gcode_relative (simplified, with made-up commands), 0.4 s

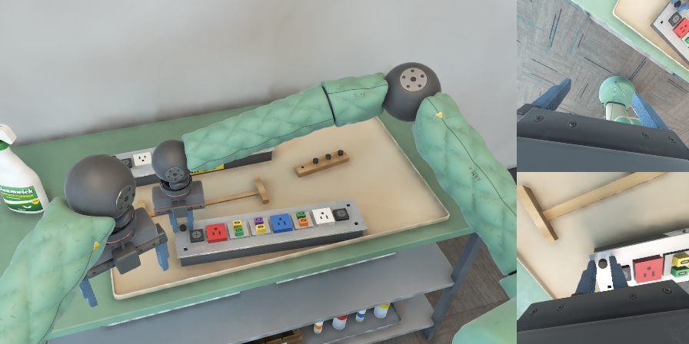R 792 147 64, 0 0 -100, -38 -93 0, 24. L 544 345 313, 0 0 -100, 0 -100 0, 110. Camera 52 432 1004, 59 -40 -70, -55 -83 1

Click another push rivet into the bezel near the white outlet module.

T1 G91 G1 X0.6 Y-1.1 Z6.1 A0.0 B0.0 C0.0 S22.4
